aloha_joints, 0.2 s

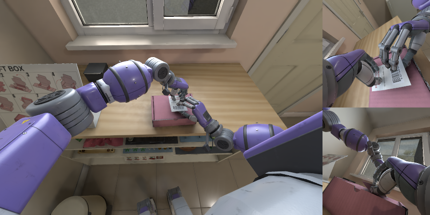R joints 14 67 -57 109 -115 -58 166, 379 -201 963, 79 49 -36, 38 7 92, 24, tips 15 24 124, 21 64 125, 3 63 125, -12 64 122. L joints 83 -3 -84 68 76 -51 -19, 447 -219 946, 5 0 -100, -9 100 -1, 22, tips 15 -29 124, 21 -65 125, 4 -67 125, -12 -67 122. Torso joints 504. Base. Head -18 54. Camera 110 -22 1389, 56 -18 -81, -31 -95 0
[1.451, -0.053, -1.470, 1.182, 1.320, -0.892, -0.333, 0.23, 0.015, -0.029, 0.124, 0.021, -0.065, 0.125, 0.004, -0.067, 0.125, -0.012, -0.067, 0.122, 0.245, 1.172, -1.000, 1.897, -2.015, -1.013, 2.901, 0.25, 0.015, 0.024, 0.124, 0.021, 0.064, 0.125, 0.003, 0.063, 0.125, -0.012, 0.064, 0.122, 0.504, 0.000, 0.000, 0.000, -0.314, 0.945]

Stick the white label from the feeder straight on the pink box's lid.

[1.445, -0.058, -1.477, 1.169, 1.316, -0.891, -0.339, 0.26, 0.015, -0.029, 0.125, 0.021, -0.071, 0.126, 0.004, -0.066, 0.125, -0.012, -0.067, 0.122, 0.247, 1.177, -0.996, 1.899, -2.012, -1.010, 2.904, 0.24, 0.015, 0.025, 0.125, 0.021, 0.063, 0.125, 0.004, 0.063, 0.125, -0.012, 0.064, 0.122, 0.504, 0.000, 0.000, 0.000, -0.314, 0.945]
